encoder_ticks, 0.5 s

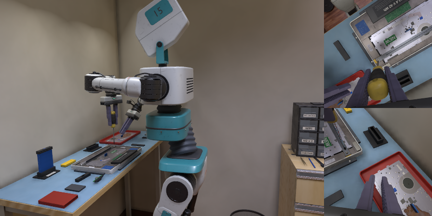R joints 23 77 -39 115 -93 44 -24, 457 -274 73, 40 48 -78, 76 -65 -1, 16. L joints 94 -9 -90 69 -85 90 -126, 435 -120 168, 0 -1 -100, 41 91 -1, 33. Torso joints 374. Base. Camera -278 1112 449, 30 -94 -14, -95 -30 -2
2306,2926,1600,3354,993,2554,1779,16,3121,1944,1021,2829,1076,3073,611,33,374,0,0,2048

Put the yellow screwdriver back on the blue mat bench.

2245,2938,1647,3365,1272,2510,1476,26,3077,2148,1088,3036,1115,2979,900,23,374,0,0,2048
